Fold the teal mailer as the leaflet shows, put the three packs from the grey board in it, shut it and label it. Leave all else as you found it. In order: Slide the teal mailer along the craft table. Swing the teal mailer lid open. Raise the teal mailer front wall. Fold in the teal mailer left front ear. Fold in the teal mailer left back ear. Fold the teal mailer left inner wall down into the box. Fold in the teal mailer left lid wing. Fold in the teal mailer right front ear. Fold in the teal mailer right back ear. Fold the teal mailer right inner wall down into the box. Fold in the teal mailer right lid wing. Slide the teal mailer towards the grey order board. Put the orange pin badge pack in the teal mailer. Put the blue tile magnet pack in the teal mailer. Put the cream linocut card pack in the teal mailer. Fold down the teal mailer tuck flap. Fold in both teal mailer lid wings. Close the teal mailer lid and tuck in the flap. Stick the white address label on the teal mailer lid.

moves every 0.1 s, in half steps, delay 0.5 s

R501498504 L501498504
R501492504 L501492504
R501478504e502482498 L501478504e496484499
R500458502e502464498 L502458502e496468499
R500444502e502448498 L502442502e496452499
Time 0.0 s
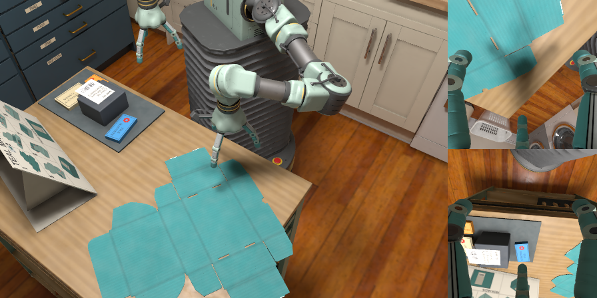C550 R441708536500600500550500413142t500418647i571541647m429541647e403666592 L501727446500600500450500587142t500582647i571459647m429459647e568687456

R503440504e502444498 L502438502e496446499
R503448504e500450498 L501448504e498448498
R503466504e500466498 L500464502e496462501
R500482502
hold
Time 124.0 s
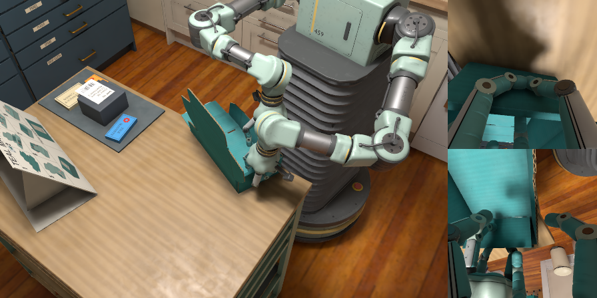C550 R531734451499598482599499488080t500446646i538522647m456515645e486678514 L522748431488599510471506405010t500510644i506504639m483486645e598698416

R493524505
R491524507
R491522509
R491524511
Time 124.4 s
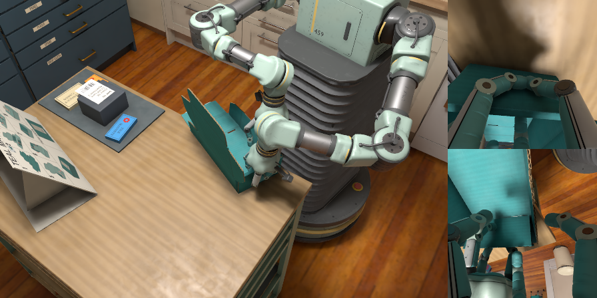C550 R531735451499598482599499486080t500446646i538522647m456515645e486678514 L522748431489599510469506405010t500510644i506504639m482486645e598697416

R490528514
R490532514
R490538515
R488540516
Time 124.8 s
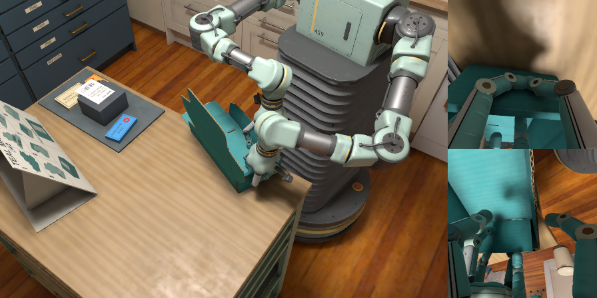C550 R530737451499598481599498487082t500446646i538522647m454517645e485680515 L522748431488599510469506405010t500510644i506504639m482486645e598698416

hold
hold
hold
hold
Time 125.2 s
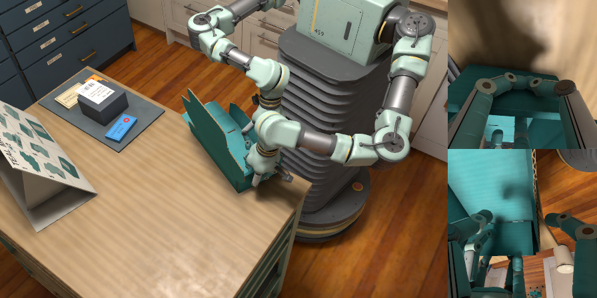C550 R529739452500598479599497488087t500446646i538522647m447521644e483682517 L522748431488599510469506405010t500510644i506504639m482486645e598698416

hold
hold
R499506510t500506500i496498500m510504503
R505486503 Lt500476484
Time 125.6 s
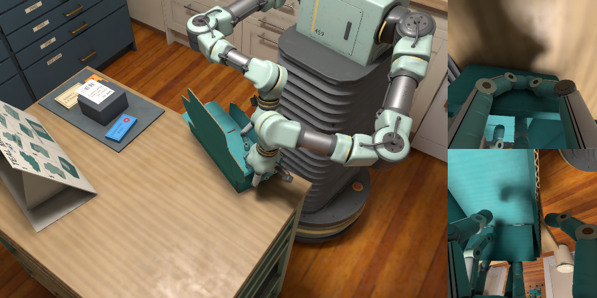C550 R529741453500597478599497488093t500446646i538522647m439525643e483684519 L522748431488599510469506405010t500510644i506504639m482486645e598698416

R512474498i496498500m501508501 Lm534518476
R514468496t500505500i496497500
R512466496t500505500i496497500
R508464497t500505500i496497500
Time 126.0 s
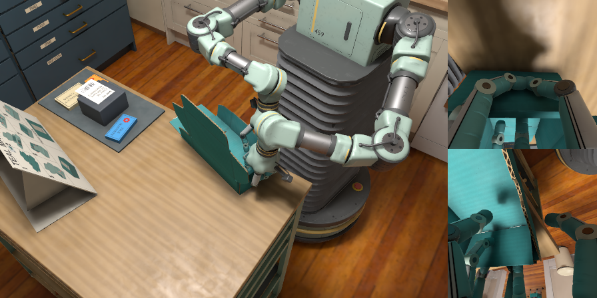C550 R528744453499598481599498487086t500447646i537522647m447522645e483684518 L521748431489599510469506405010t500509643i505502639m479489645e598698416

R506464497t500505500i495498500
R505464495498496498500t500504500i495498500
R505468491494492499500t500504500i496498500
R504472485490490499500t500504500i496497500
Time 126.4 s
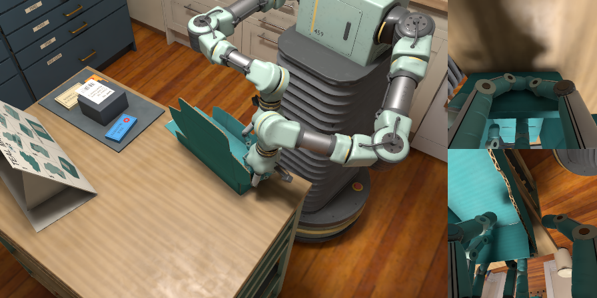C550 R530740453499598482599499486079t500454646i533519647m448530646e484681516 L522748431488599510469506405010t500509643i505502640m480487645e598697416

R506480483486486500500t500504500i496497500
R505484479484486500500t500504500i496497500
R507488479484484500500t500504500i496498500
R507488479484484500500t500504500i496498500
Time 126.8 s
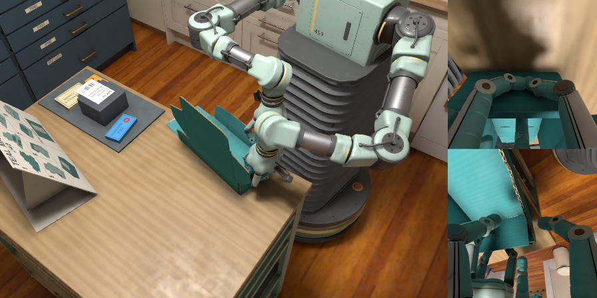C550 R531734452500598481599498488072t500459646i527516647m448530646e485678515 L522748431488599510469506405010t500509643i505502640m480487645e598697416

R507492481486486500500t500504500i496498500
R507494481488488500500t500504500i496498500
R508498483490492499500t500504500i496498500
R506498485494494499500t500504500i496498500
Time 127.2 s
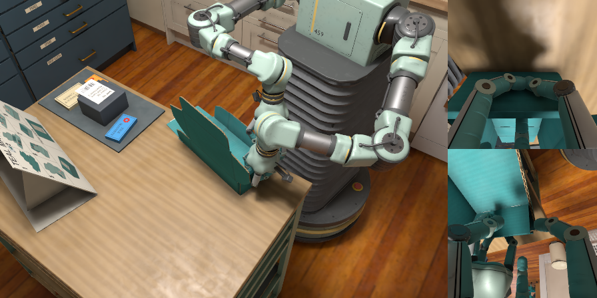C550 R531732448501597474600498495065t500464646i523513647m448530646e484678516 L522748431488599510469506405010t500509643i505502640m480487645e598698416

R508502487t500504500i496498500
R509502489t500504500i496497500
R509504489t500504500i496497500
R507504491498500500500t500504500i495497500
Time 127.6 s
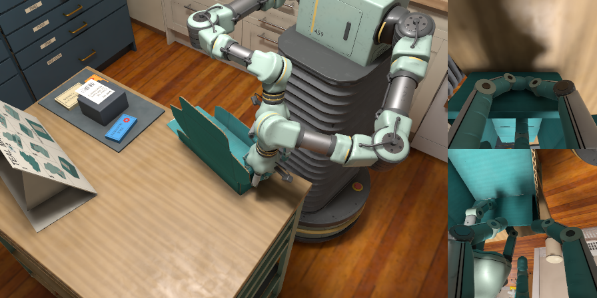C550 R533731444503594467600497503058t500469646i518510647m448530646e484679516 L522748431488599510469506405010t500509643i505502640m480487645e598698416

Rt500504501i495498500
Rt500504501i495498500
R502500502t500504500i495497499
Rt500506500i495497500
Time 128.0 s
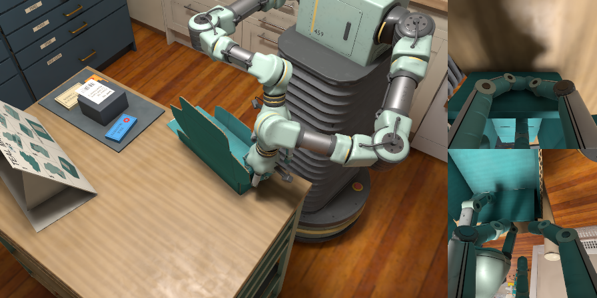C550 R534732442504594466600497504052t500474646i514508647m448530646e485680515 L522748431488599510469506405010t500509643i505502640m480487645e598697416

Rt500506500i495497500
Rt500505500
Rt500508500i496497496m507496500
Rt500514497i497498496m517490501
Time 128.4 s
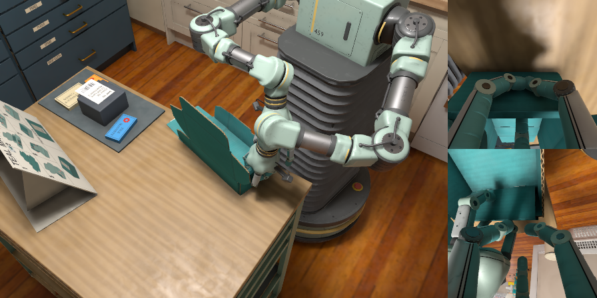C550 R534732441504594466600497504045t500478647i509505647m448530646e486681514 L522748431488599510469506405010t500509643i505502640m480487645e598697416

Rm508495504
Rm511494503
Rm511494502
Rm515492500
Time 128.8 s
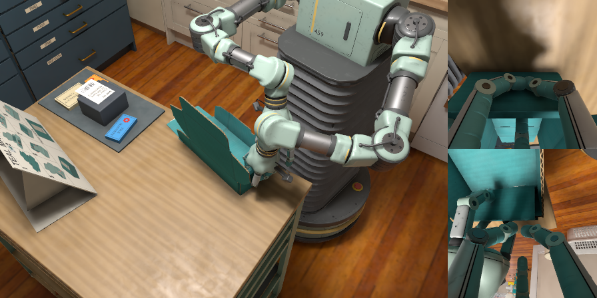C550 R534732441504594466600497504036t500485647i504502646m449530646e486681514 L522748431488599510469506405010t500509643i505502640m480487645e598698416

Rm515491499
Rm514492498
Rm514492498
Rm514492497
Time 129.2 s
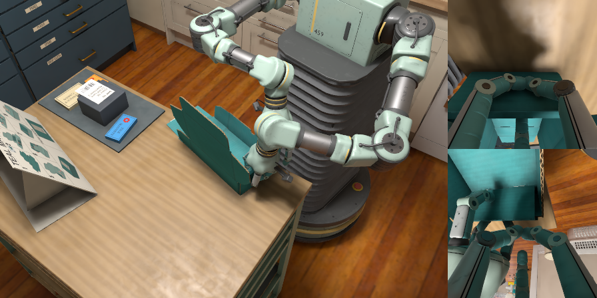C550 R534732441504594466600497504021t500493646i503505644m462522650e486681514 L522748431488599510469506405010t500509643i505502640m480487645e598698416

Rm513492497
Rm513492495
Rm511494496
Rm508496497
